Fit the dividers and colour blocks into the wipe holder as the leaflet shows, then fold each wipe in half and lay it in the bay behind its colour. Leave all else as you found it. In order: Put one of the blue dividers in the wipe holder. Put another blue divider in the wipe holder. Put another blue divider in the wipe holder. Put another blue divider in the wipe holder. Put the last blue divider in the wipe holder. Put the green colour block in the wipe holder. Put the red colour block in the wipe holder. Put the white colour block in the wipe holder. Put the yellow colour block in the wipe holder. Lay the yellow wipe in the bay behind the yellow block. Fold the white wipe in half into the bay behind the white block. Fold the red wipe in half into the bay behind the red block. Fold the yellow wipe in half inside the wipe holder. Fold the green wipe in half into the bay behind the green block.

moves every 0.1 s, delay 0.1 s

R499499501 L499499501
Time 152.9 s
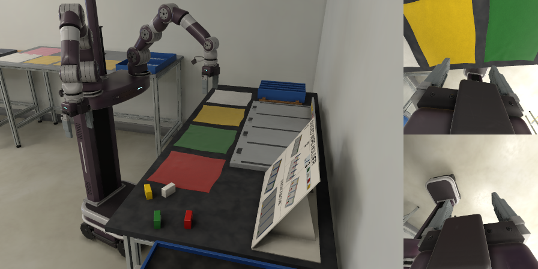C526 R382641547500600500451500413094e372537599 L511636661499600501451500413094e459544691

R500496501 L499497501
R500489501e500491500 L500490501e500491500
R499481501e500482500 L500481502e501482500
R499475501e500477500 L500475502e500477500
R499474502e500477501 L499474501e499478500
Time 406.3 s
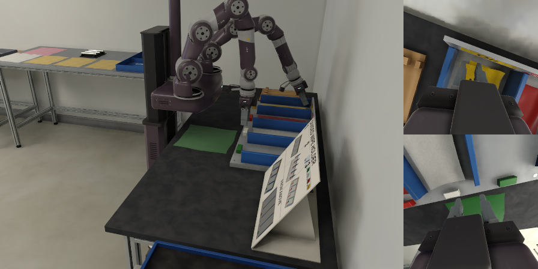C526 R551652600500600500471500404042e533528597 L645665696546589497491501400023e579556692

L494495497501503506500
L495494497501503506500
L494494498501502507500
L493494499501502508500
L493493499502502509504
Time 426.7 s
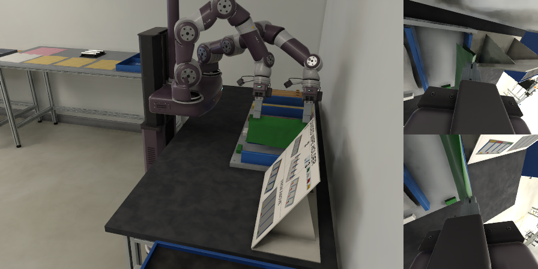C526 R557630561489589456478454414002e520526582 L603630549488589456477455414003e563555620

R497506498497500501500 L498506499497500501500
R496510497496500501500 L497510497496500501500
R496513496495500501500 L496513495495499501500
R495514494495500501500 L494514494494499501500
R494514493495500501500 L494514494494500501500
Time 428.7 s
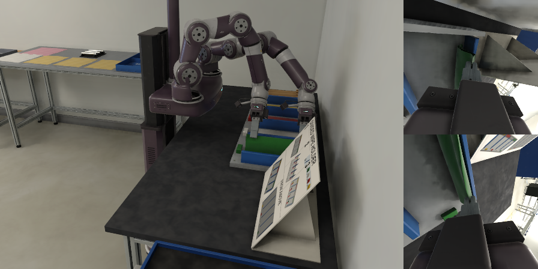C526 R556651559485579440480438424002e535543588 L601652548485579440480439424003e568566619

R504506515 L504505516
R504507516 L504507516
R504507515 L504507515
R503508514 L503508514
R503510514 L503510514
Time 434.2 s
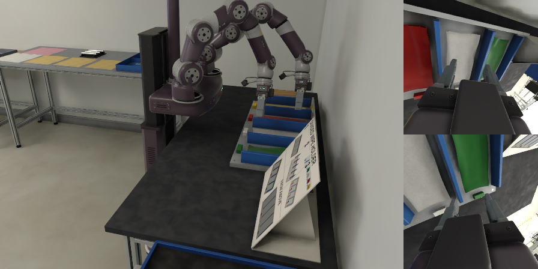C526 R566639588491592463477461411063e532531595 L611639611491592462477461411064e568538650

R508491495508500498500 L496492548510500498500
R510492494508500497506 L496493547510500498505
R511492493508501497500 L495493547510500498500
R511493492508500497505 L494493548510500498505
R511493492508500498500 L494493548509500499500
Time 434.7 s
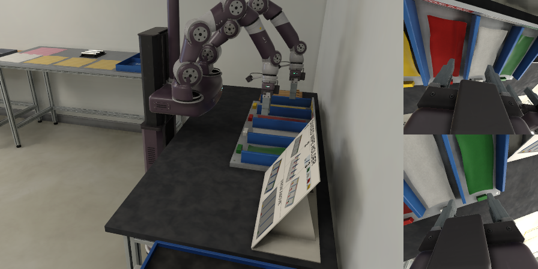C526 R571635585494597477475477406074e529527588 L609635637495597478475477406074e563530659

R511493493509500498505 L495493548509500498505
R511493493509500497500 L495493547510500498500
R510493493508500497504 L494493545509500498504
R509493494507500498500 L495494541508500498500
R508494495505500498500 L496495534507500499500
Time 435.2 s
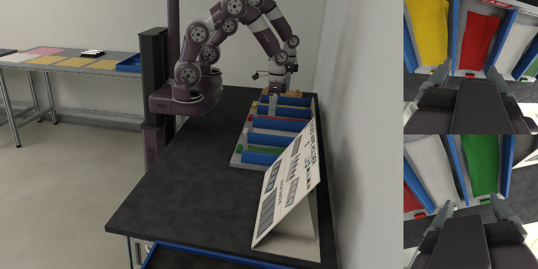C526 R578631582498600493475493403088e529525582 L606631661498600492475492404088e558524668

R506496496504500498500 L497496525506500499500
R503498497503500499500 L498497516504500499500
L498498507
R499499499 L498499502501500500503
hold
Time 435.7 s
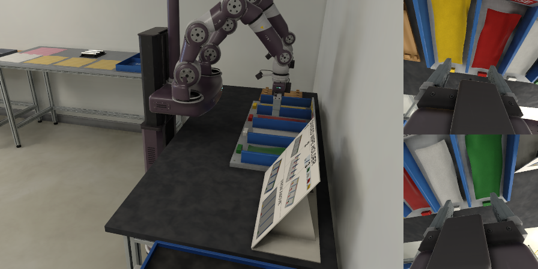C526 R581630580500600500475500403088e529525579 L605630673500600500474500403088e556523671

hold
hold
hold
B497500500
B489500500
B477500500
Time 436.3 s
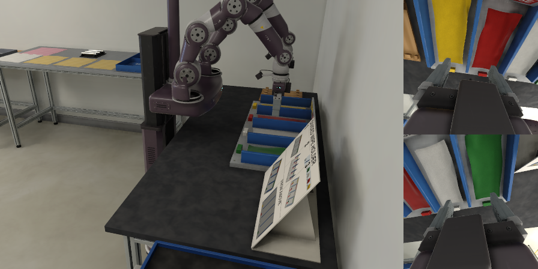C526 R581630580500600500475500403088e529525579 L605630673500600500474500403091e555523671

B465500501
B454500501
B446500501
B440500501
B435500501
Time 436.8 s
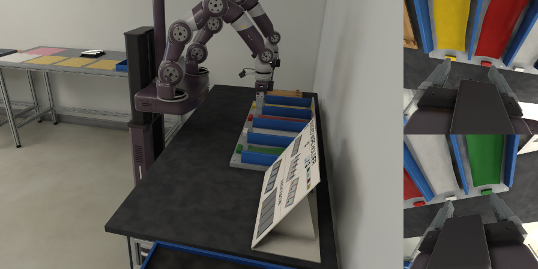C526 R561630585500600500475500403088e509525584 L585630678500600500475500403091e535522677

L500499499 B434500501
B436500501
B440500501
B446500500
B455500500
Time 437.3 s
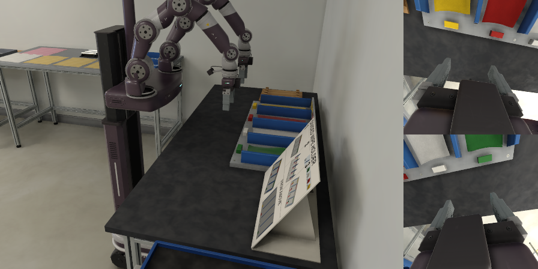C526 R528630594500600500476500403088e477525593 L551629687500600500475500403091e503523685

B465500501
B477500501
B489500500
hold
hold
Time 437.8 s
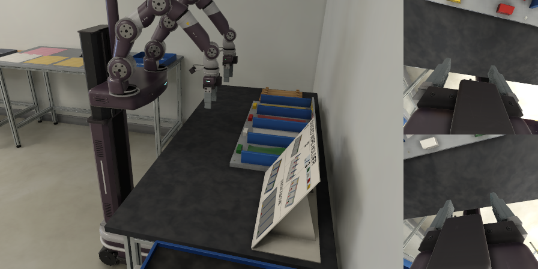C526 R511629598501600500476500403088e461525597 L535629691500600500475500403091e487523689

hold
hold
hold
hold
hold
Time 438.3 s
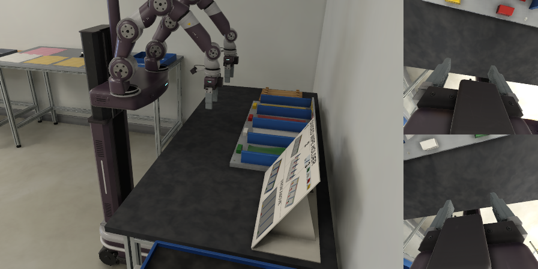C526 R512630598500600500476500403088e461525596 L536630691500600500475500403091e487523689

hold
hold
hold
hold
hold
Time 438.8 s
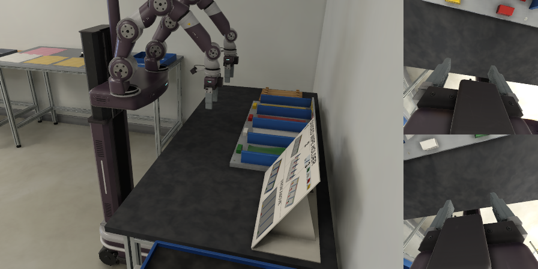C526 R512630598500600500476500403088e461525596 L536630691500600500475500403091e487523689

hold
hold
hold
hold
hold
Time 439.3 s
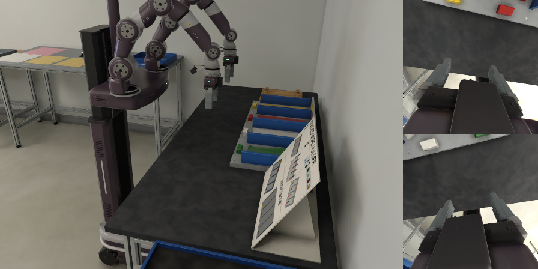C526 R512630598500600500476500403088e461525596 L536630691500600500475500403091e487523689

hold
hold
hold
hold
hold
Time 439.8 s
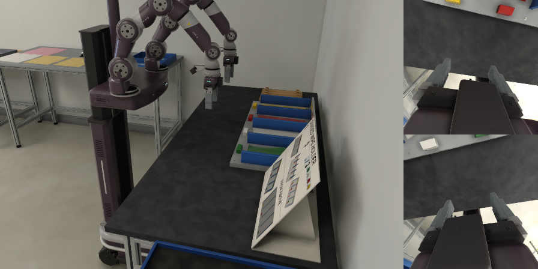C526 R512630598500600500476500403088e461525596 L536630691500600500475500403091e487523689

done
